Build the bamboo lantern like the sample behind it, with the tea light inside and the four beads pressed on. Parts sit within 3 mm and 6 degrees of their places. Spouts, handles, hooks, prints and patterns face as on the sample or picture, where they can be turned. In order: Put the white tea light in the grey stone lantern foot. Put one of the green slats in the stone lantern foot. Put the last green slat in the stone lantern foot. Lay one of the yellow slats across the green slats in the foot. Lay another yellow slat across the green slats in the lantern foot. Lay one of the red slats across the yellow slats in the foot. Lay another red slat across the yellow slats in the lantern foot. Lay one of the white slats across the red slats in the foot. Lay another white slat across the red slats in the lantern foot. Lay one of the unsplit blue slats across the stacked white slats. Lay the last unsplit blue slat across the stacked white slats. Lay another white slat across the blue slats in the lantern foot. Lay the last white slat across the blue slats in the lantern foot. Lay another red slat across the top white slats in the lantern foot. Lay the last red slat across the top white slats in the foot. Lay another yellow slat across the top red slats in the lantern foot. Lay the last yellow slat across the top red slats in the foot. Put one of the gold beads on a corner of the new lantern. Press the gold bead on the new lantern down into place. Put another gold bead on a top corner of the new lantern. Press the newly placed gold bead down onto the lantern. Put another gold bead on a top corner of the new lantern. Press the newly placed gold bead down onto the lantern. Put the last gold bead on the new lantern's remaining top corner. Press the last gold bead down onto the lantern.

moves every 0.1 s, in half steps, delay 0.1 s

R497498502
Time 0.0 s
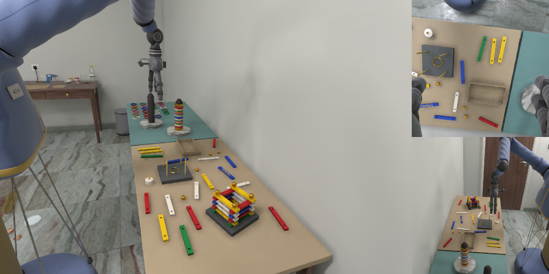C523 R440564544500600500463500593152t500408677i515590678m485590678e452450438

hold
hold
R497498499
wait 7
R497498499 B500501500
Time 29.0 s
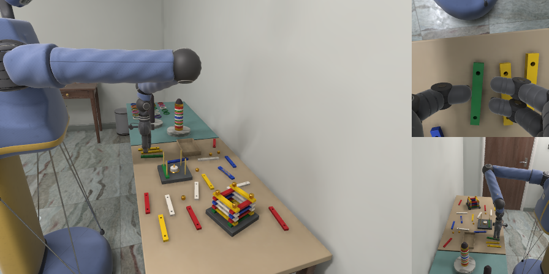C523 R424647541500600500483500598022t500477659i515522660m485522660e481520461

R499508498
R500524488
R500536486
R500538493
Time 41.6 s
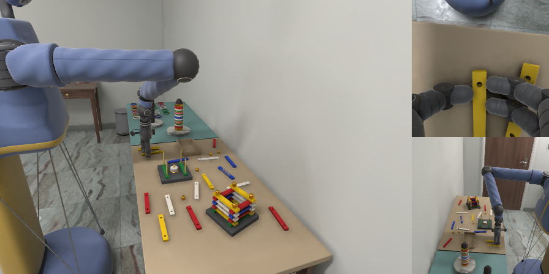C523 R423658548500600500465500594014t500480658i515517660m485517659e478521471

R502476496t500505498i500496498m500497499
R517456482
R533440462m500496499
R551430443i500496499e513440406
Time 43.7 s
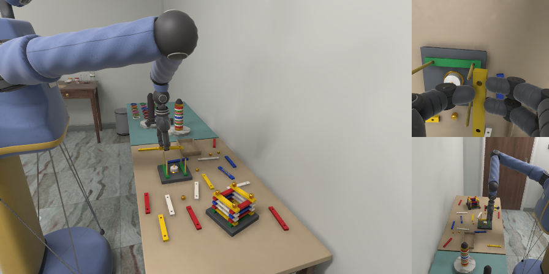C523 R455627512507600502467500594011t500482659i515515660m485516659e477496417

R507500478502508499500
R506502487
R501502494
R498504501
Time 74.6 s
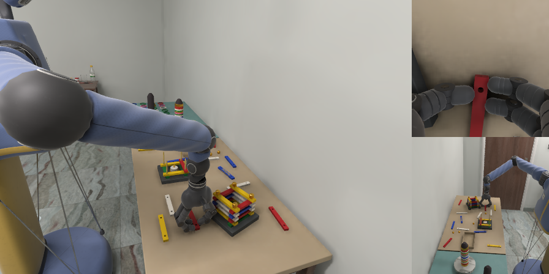C523 R499658414500600500408500461014t500481657i515518659m485517659e439525337

Rt500504499
Rm500496499
Ri500496499
hold
R498494501
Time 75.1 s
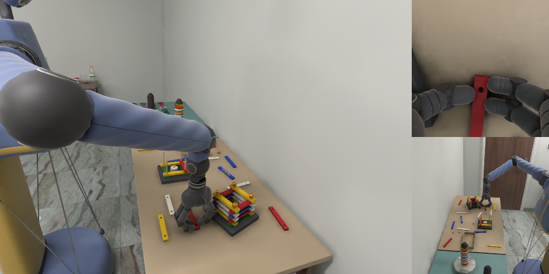C523 R499658414500600500408500461013t500481658i515518659m485517659e439525337

R498484501
R498464501
R498440501
R495414503
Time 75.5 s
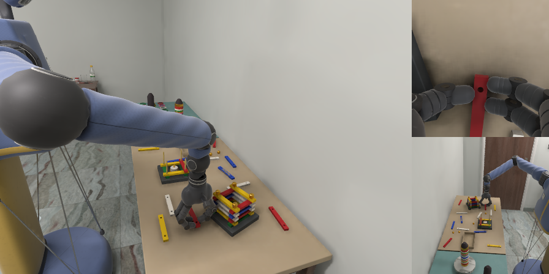C523 R499653413500600500408500461013t500481658i515518660m485517659e438524336

R491392508e484476487
R480402532e498472501
R460434567498502501500e520476520
R443460595e536484534
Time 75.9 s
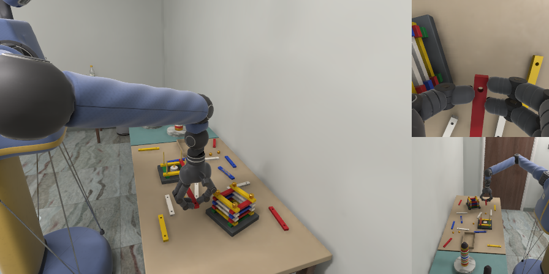C523 R496634418501600500408501461013t500481658i515518660m485517659e435519333

R436474604499502503500e545482543
R435482605501502502500e545484547
R435482605501504502500e549484556
R434482603e551486560
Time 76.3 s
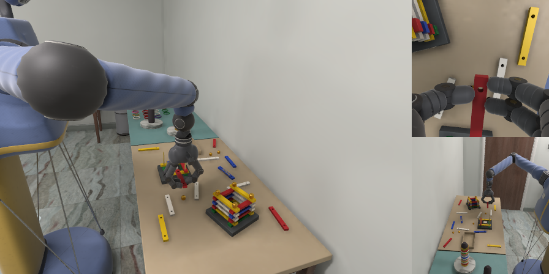C523 R482629443501600500407500464013t500481658i515518660m485517659e447514346

R434482603501502502500e553484570
R436486604501502502500e554466579
R435492605501502502500e555458591
R436494604501504502500e553472596
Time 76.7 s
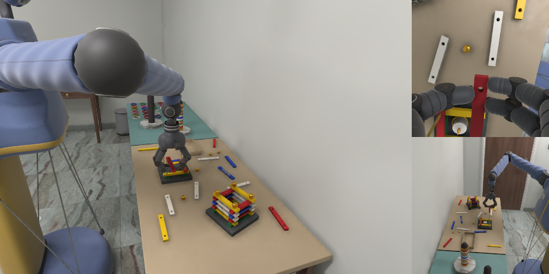C523 R470626462501600500406500465013t500481658i515518660m485517659e457509359

R436498599e550488594
R446504585e541498581
R460510560e528506561
R477508534503502501500
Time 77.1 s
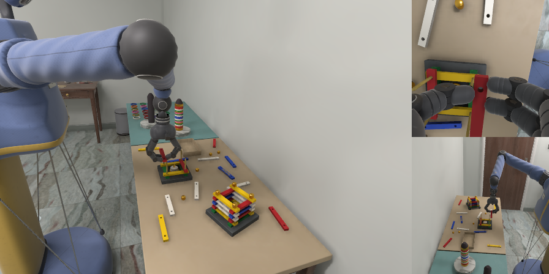C523 R458627482500600499406500466013t500481658i515518660m485517659e468504381

R488502515
hold
hold
hold
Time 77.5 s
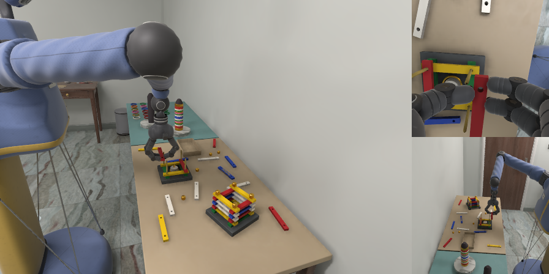C523 R456628485500600500406500467013t500481658i515518660m485517659e470505385

R513500508500498500500
R525502512
R522504512500498500500
R512504507500498500500
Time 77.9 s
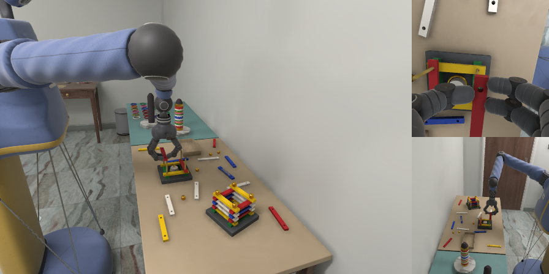C523 R460629486500600500406500466013t500481658i515518660m485517659e471505386

R504504502
R498504501
R497506502t500505498
R497510502
